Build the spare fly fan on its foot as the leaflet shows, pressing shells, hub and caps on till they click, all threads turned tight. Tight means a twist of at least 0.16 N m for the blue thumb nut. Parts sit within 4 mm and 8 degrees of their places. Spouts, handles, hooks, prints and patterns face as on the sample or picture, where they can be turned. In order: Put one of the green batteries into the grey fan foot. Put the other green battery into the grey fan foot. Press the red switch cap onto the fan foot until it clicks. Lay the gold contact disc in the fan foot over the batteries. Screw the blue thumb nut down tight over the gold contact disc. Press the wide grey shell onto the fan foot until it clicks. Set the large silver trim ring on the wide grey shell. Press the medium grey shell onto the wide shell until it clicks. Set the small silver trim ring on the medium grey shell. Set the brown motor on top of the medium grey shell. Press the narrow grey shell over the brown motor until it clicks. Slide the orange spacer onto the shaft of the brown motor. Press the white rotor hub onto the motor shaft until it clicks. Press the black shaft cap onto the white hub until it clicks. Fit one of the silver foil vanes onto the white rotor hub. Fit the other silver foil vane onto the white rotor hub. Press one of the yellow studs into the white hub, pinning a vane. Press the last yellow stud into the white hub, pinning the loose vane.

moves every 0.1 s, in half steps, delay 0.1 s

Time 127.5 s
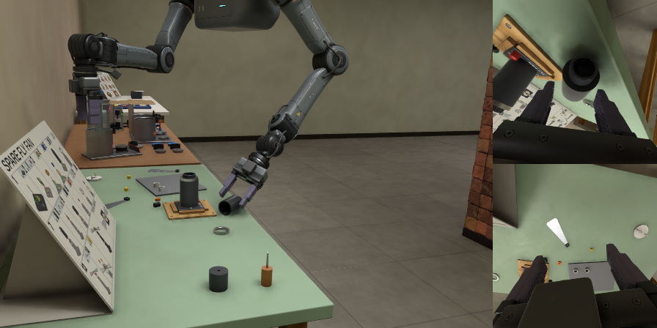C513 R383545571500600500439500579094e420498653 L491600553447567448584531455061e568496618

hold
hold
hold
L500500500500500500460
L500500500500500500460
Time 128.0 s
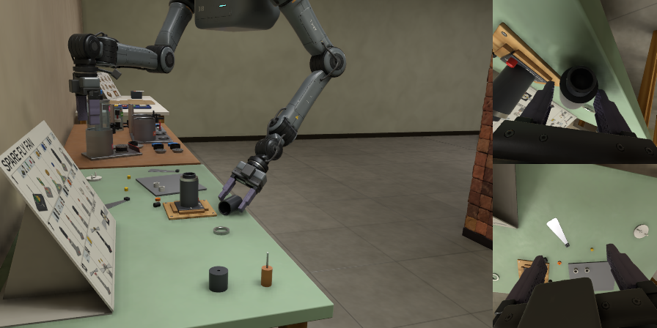C513 R383545571500600500439500579094e420498653 L490601554447567448584531455061e568497618

L500500500500500500460
hold
L500500500500500500460
L500500500500500500490
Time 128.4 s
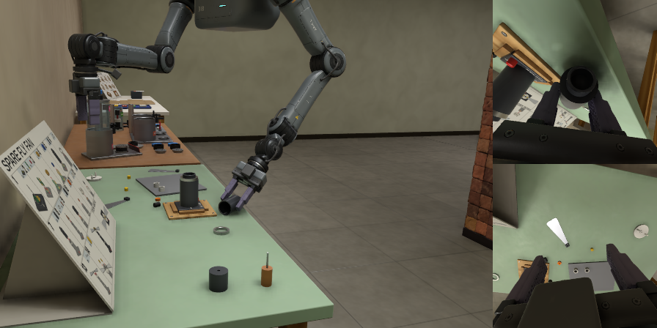C513 R383545571500600500439500579094e420498653 L490601554447567448584531455044e568497618

L500496500500500500490
L500492500500500500490
L500482500499502498500
L500472500496506495500
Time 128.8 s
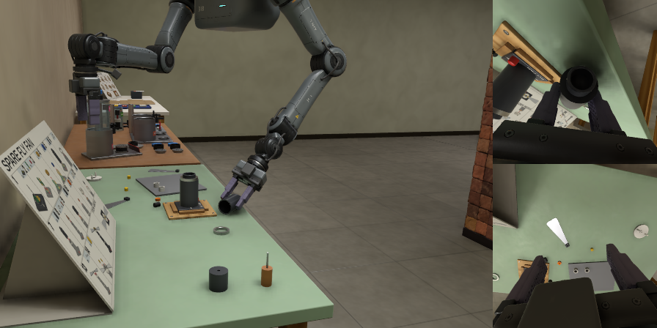C513 R383545571500600500439500579094e420498653 L490599554447567448584531455044e569496619

L500466500490512491500
L498464501485520486500
L498464501480528479500
L497468499474536473500
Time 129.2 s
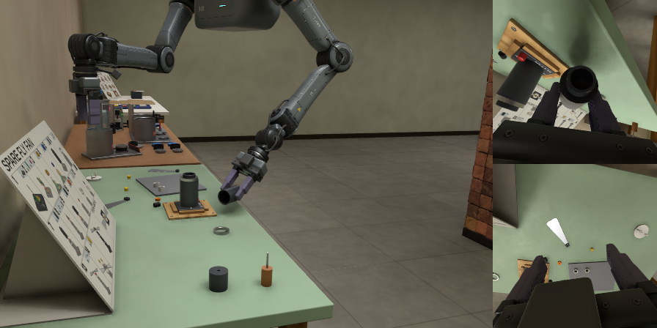C513 R383545571500600500439500579094e420498653 L490592554447567448580519443044e573493618

L496470499470540470500
L496472499469540471500
L496472501470540470500
L496472501470542470500
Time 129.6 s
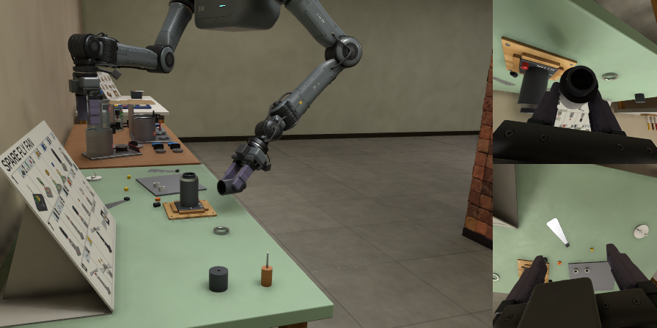C513 R383545571500600500439500579094e420498653 L489585554447568449557484419044e579487610

L496472499468542469500
L496472499468542469500
L496472501470540470500
L496472501470542470500
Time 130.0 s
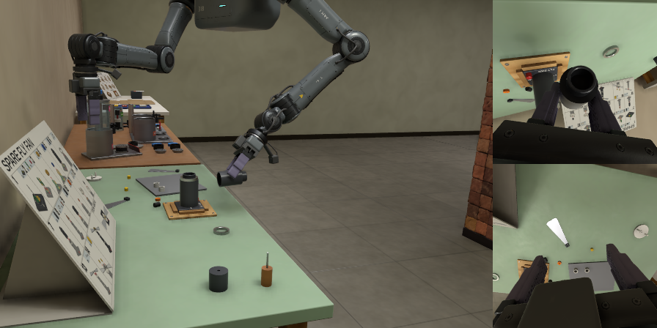C513 R383545571500600500439500579094e420498653 L489579554447569450522454414044e583483602

L494472500469542471500
L489474500469542471500
L487476500469542471500
L484476501469542471500
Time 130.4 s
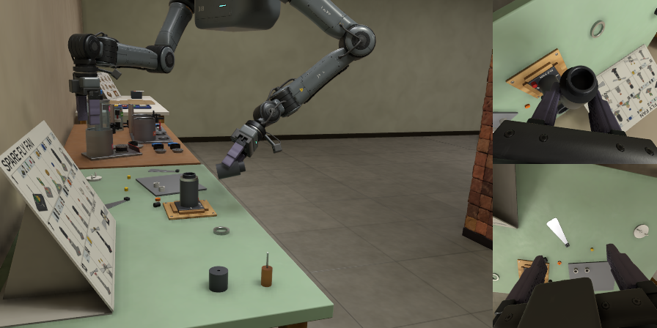C513 R383545571500600500439500579094e420498653 L487573554447569451482434427044e585480594

L481480500469542471500
L479484501469542473500
L477488502471542472500
L473492503469542471500
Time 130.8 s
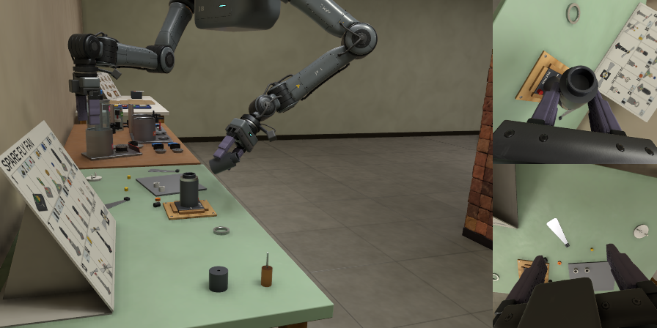C513 R383545571500600500439500579094e420498653 L482569554446569452448428455044e584480588

L472496504469542471500
L472498504469542473500
L471498502469542473500
L473500501469542471500
